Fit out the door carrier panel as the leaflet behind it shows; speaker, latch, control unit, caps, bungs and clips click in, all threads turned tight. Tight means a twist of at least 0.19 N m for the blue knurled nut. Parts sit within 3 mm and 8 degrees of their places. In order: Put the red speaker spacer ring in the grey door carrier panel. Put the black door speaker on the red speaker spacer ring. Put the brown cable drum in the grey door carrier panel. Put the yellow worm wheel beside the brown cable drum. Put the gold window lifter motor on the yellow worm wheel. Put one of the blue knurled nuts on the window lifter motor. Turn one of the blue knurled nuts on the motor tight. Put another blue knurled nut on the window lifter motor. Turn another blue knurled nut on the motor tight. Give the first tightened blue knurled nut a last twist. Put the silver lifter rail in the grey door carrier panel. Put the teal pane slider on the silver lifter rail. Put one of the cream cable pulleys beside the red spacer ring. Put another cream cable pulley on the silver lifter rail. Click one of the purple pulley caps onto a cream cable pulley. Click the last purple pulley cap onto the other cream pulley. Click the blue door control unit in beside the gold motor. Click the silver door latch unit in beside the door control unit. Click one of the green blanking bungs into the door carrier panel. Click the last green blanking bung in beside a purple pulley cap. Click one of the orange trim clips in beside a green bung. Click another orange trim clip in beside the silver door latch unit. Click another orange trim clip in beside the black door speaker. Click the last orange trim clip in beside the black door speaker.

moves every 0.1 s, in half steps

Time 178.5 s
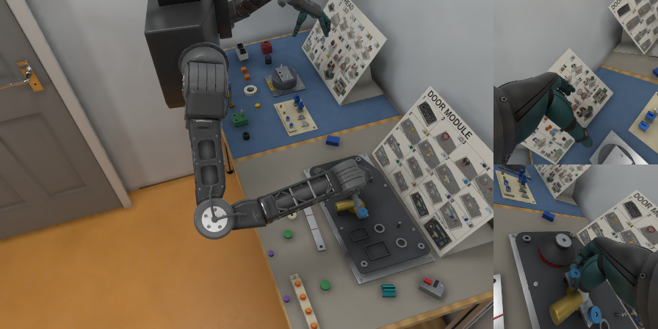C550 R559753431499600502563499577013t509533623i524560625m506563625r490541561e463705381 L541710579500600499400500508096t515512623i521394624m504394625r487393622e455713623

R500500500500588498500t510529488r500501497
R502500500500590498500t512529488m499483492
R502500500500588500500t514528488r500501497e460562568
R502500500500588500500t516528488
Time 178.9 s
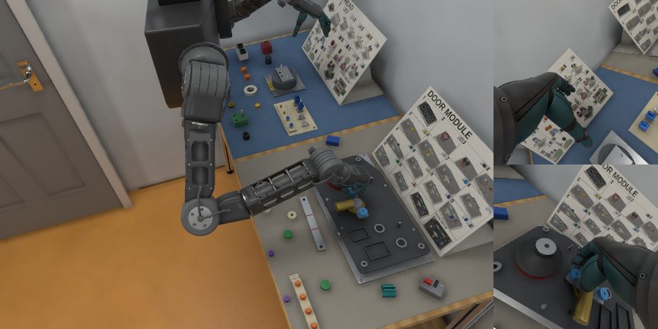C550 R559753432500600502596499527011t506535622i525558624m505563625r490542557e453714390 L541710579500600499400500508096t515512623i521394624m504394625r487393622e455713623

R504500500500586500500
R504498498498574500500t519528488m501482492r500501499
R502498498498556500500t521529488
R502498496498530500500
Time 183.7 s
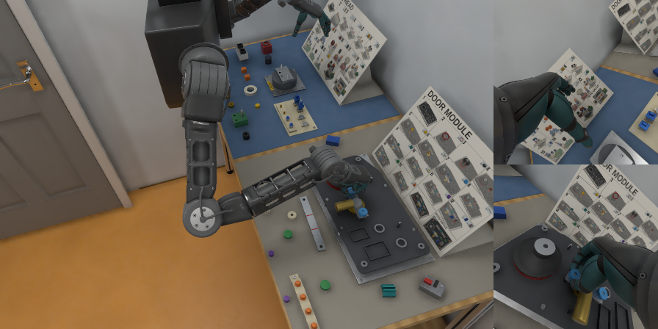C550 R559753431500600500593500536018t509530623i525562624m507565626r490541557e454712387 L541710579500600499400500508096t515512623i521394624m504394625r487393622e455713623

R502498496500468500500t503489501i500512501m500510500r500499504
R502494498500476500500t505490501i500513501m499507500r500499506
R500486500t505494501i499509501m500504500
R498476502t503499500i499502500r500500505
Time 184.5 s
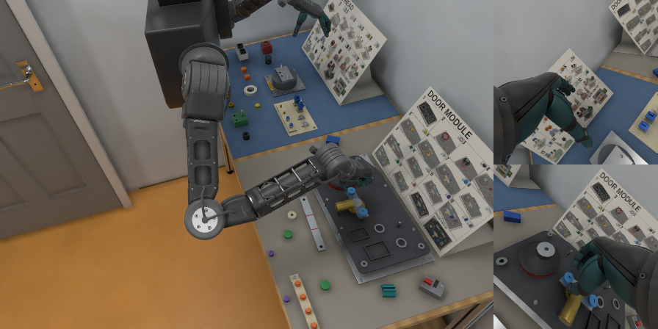C550 R559746431500600500587500549036t515521624i524572625m506572626r490540566e457706381 L541710579500600499400500508096t515512623i521394624m504394625r487393622e455713623

hold
hold
R505498488500494500500
R509496475500484502500
R512494459500476502500
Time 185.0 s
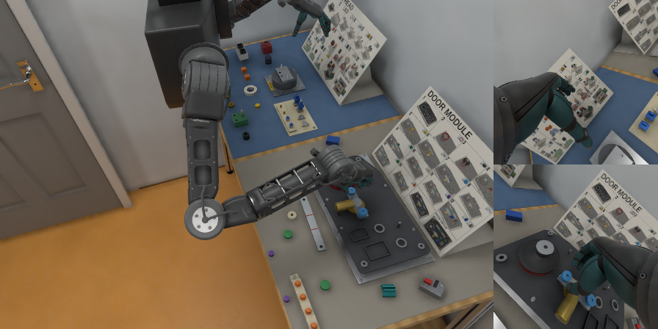C550 R560746429499600500585500553036t515521624i524572625m506572626r490540566e458704379 L541710579500600499400500508096t515512623i521394624m504394625r487393622e455713623

R513494453500470500500
R513494449500468500500
R515494449500466500500
R515500451500468500500
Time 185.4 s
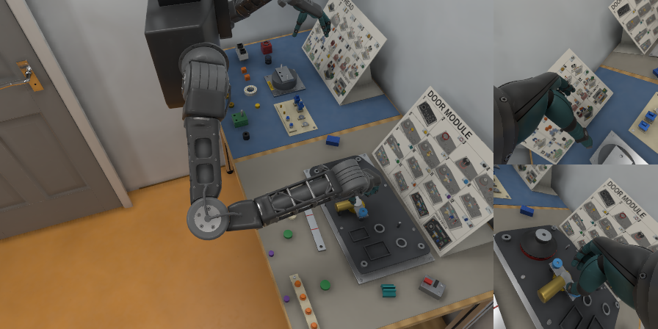C550 R563745419499600500571501571036t515521624i524572625m506572626r490540566e462698375 L541710579500600499400500508096t515512623i521394624m504394625r487393622e455713623

R514506457500472500500
R508516467500480500500
R507520480500488500500
R504516492500494500500
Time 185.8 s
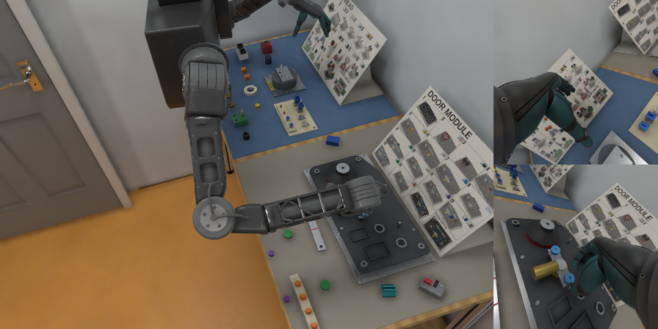C550 R565747412499600501559500580036t515521624i524572625m506572626r490540566e466697375 L541710579500600499400500508096t515512623i521394624m504394625r487393622e455713623

R500506498
hold
hold
R500510500
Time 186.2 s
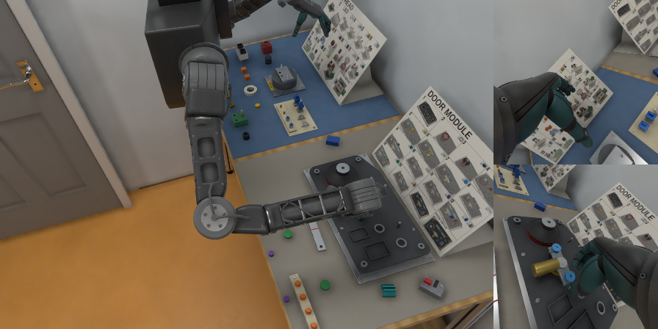C550 R565748411499600500558500581036t515521624i524572625m506572626r490540566e466697375 L541710579500600499400500508096t515512623i521394624m504394625r487393622e455713623

R500520500t500504500i500496500m500494499
R500526500
R500522500t500504500i500496500m500495500
R500514500t500504500i500496500m500496500
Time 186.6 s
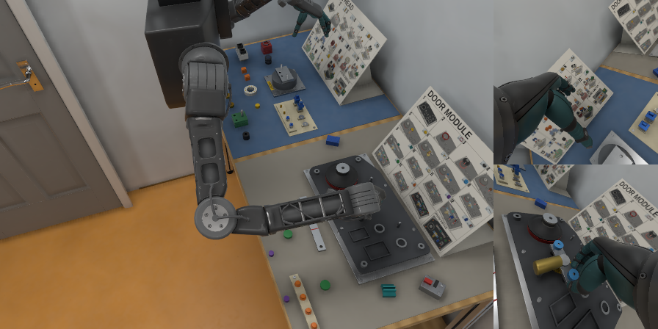C550 R565752411499600500558500581028t515525624i524568625m506567625r490540566e466699376 L541710579500600499400500508096t515512623i521394624m504394625r487393622e455713623

Ri500496500m500496500
Rt500503500i500496500m500495500
Rt500504500i500496500m500501500
Ri500496500m500501500
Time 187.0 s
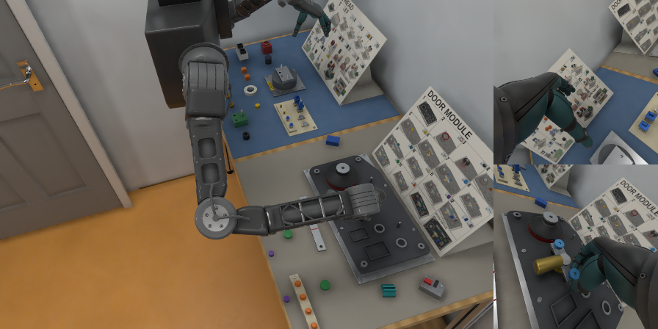C550 R565753412499600500558500581021t515528624i524564625m506564626r490540566e466699376 L541710579500600499400500508096t515512623i521394624m504394625r487393622e455713623

R500500498500502500500t500504500i500495500
R500500500500518500500t500504500i500501500
R498500500500536500500t500499500i500499500m500499500
R498500500500558500500t501511497i499493498m500494498r500500499e459514510
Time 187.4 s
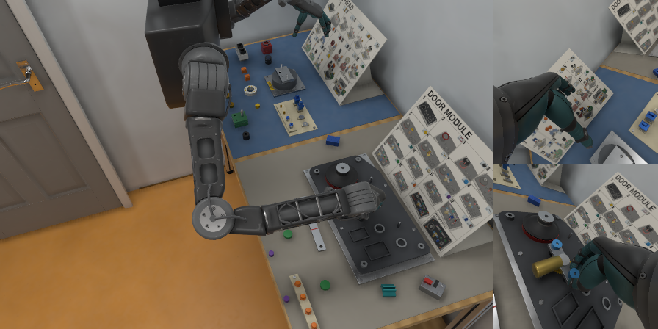C550 R565753412499600500568500574019t514531624i524564626m506565625r490540566e463699376 L541710579500600499400500508096t515512623i521394624m504394625r487393622e455713623

R498500500500574500500t503522492i498487496m499489496r500500497
R500500502500582500500
R500500500500584500500t505522492i497488496m499490496r500500497e464552542
R502500500500586498500t508522492i497488496m500488495r500500497
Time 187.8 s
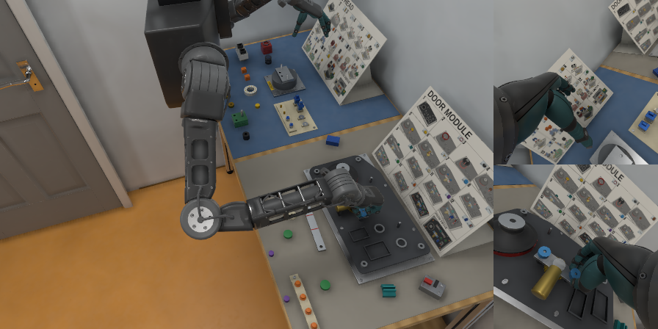C550 R565753412499600501596501528015t509533623i524561625m506564625r490540563e455706382 L541710579500600499400500508096t515512623i521394624m504394625r487393622e455713623

R502500500500586498500t511525490i497487495m500486494
R504500498498584500500t512529488m499484493r500500497
R504500496498582500500t512530487i498489496m498482492r500500497
R502498494498572500500t514530487i498491496m498481492
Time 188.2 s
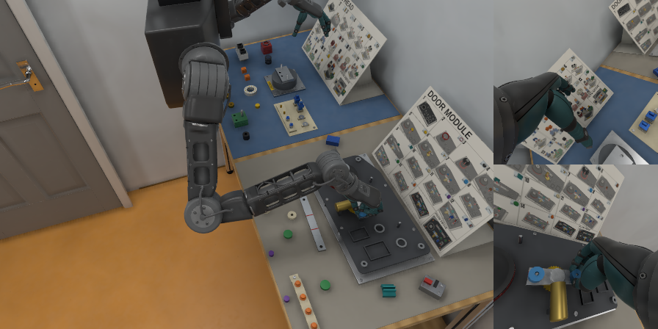C550 R565753413500600502598500478013t507533623i524556624m507565625r490540560e455720396 L541710579500600499400500508096t515512623i521394624m504394625r487393622e455713623

R502498494498556500500i498492497r500501498
R502498494498532502500t519529488r500501498
hold
Rt522529487m498480491r500501499
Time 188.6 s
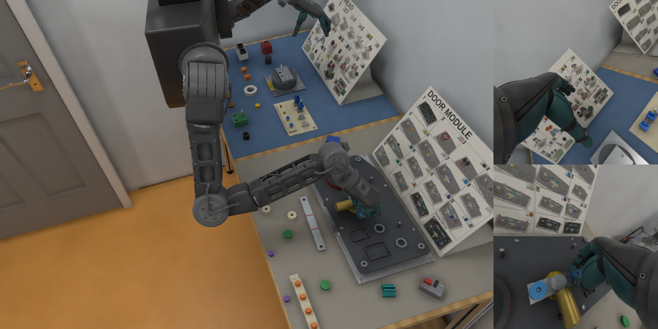C550 R566753413501600501585500448010t504535622i524555624m508566625r490541557e457724403 L541710579500600499400500508096t515512623i521394624m504394625r487393622e455713623

hold
R500498492500500500500t515523492i498495498m498484494
R499498490500488500500t506508498i499498499m499494498
R499498488498474502500t500499500i500501500m500501500r500499500
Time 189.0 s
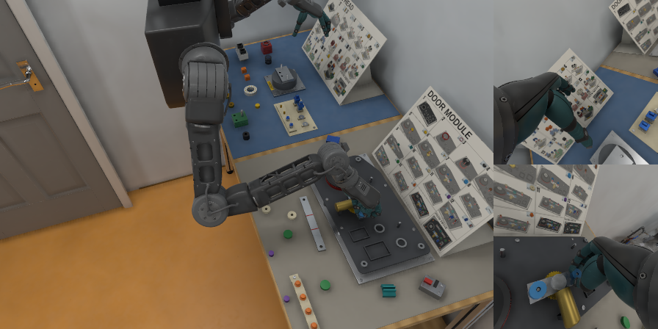C550 R566753413501600502587500451011t504535622i524555624m507566625r490542556e457724402 L541710579500600499400500508096t515512623i521394624m504394625r487393622e455713623

R497498488498466502500t500497500i500503500m500503500
R497498490498464502500t500495500i500505500m500505500
R499496490500468500500t505487501i501515501m500511500r500499504
R500494492500476500500t508489502i500517501m499509500r500499506
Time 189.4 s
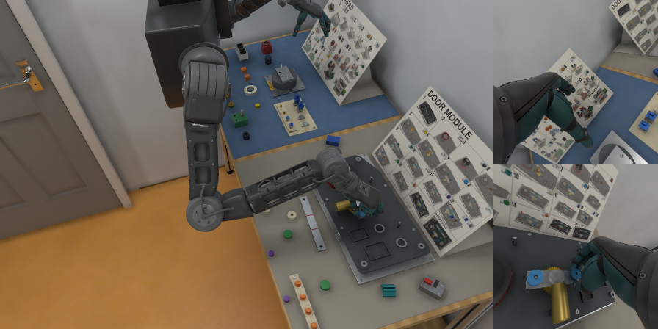C550 R565753412500600501596500472023t505529623i525562624m508571625r490541557e455719396 L541710579500600499400500508096t515512623i521394624m504394625r487393622e455713623

R500486496500486500500t508492502i500516501m499502500
R500478502t506498501i498505500m499497500r500500505
R500472502i498499500r500500504
R500472500i499496500
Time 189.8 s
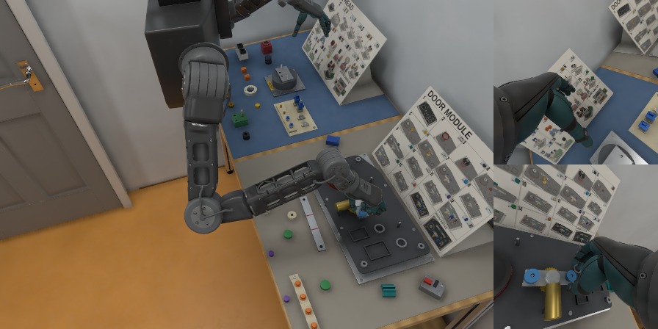C550 R565749412500600501597500478038t514521625i524575625m507573625r490540564e455718393 L541710579500600499400500508096t515512623i521394624m504394625r487393622e455713623

Rt501500500m500499500
R500494500
hold
hold
Rt501500500i500501500
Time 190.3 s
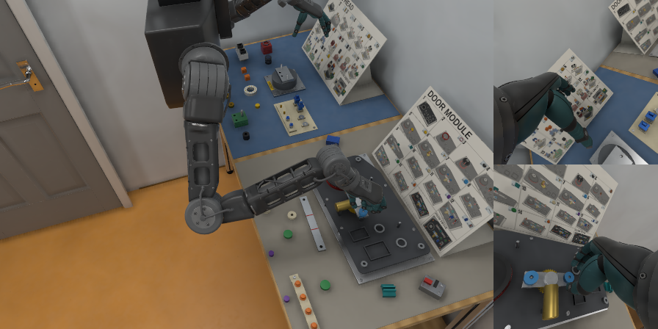C550 R565746412500600501597500478036t514521625i524572625m507572625r490540566e455717393 L541710579500600499400500508096t515512623i521394624m504394625r487393622e455713623

Rt515506500i501511501m500505501r500500502
Rt540525493i502535496m500526503r500499516
Rt551546478i502554485m499551497r497525547
Rt538561461i502556474m498565483r493576548
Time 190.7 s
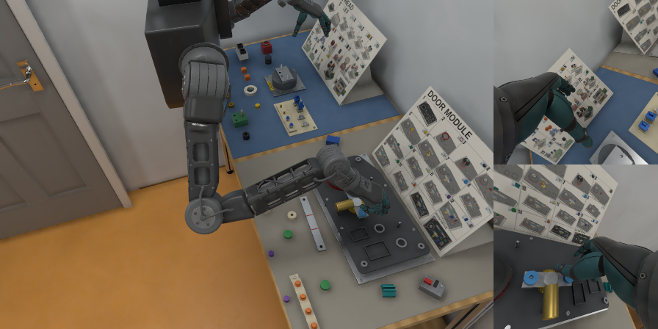C550 R565746412500600501597500478046t561551614i526615618m506609628r489546599e455717393 L541710579500600499400500508096t515512623i521394624m504394625r487393622e455713623

Rt504563454i500534479m498550479r493598520
Rt490542468i500515488r495583485
Rt489520484i500506494m499511491r499532485
Rt493504499i501500501m500498502r500508494
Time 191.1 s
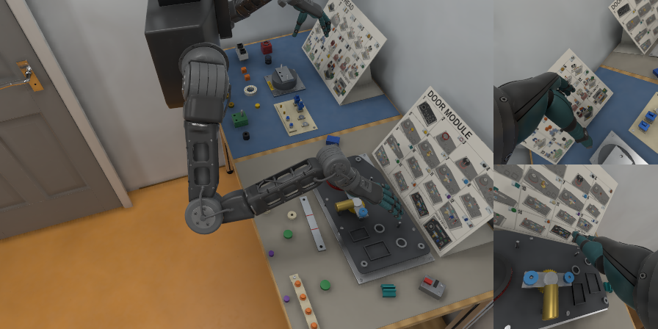C550 R565746412500600501597500478027t560602574i526640600m504648607r483639603e455717393 L541710579500600499400500508096t515512623i521394624m504394625r487393622e455713623

Rt495493509i502490509m500451519r501479513
Rt489485516i502476518m501402499r505426511
Rt481480517i502479515m501402459r507401474
Rt480483511i501480512m500440442r506424442
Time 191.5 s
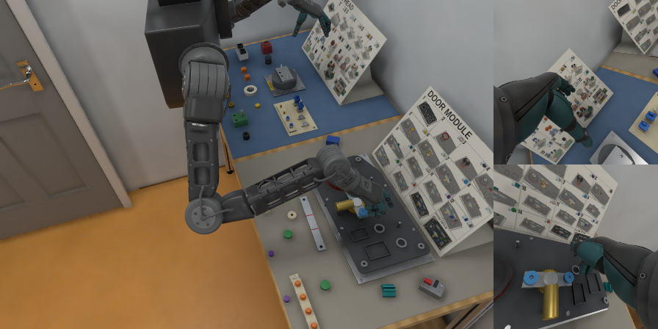C550 R565746412500600501597500478000t544586592i529619617m505545594r489550602e455717393 L541710579500600499400500508096t515512623i521394624m504394625r487393622e455713623

Rt484492503
Rt493497499
Rt498497502m500500493
R498500500500498500500t500497502m500501495r500500498
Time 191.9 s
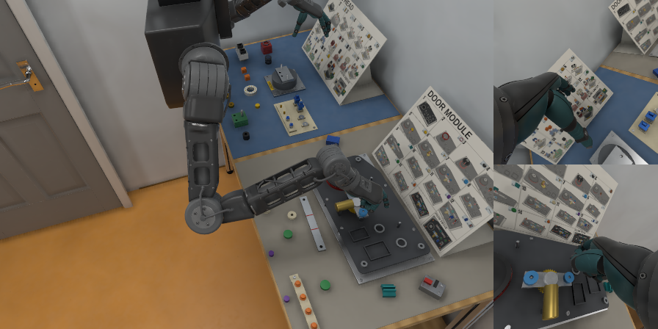C550 R565746412500600501597500478000t533580594i529610622m505539567r490537560e455717393 L541710579500600499400500508096t515512623i521394624m504394625r487393622e455713623

R488500497500492498500t500497502
R476500493500482496500
R459504490502474492500
R451504489501468490500
